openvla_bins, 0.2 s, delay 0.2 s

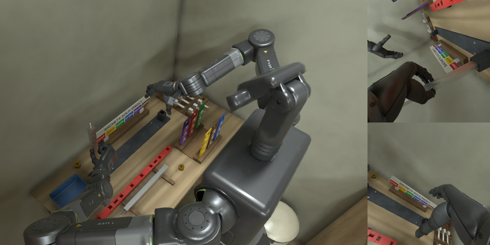R -103 -76 1162, -25 56 79, -77 -61 19, 96, tips 15 -12 123, 21 106 124, 4 106 125, -13 107 122, -28 104 102. L -338 104 1112, -70 -44 56, -72 46 -53, 15, tips 16 -30 124, 24 -60 126, 6 -60 125, -10 -43 56, -22 -42 51. Base. Camera 1127, 11 -66 -74

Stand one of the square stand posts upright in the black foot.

128 128 128 128 128 128 255 128 128 128 128 128 128 128 128 128 128 128 128 128 128 128 127 131 131 128 128 128 1 128 128 128 128 128 128 128 128 128 128 128 128 128 128 128 128 128 128
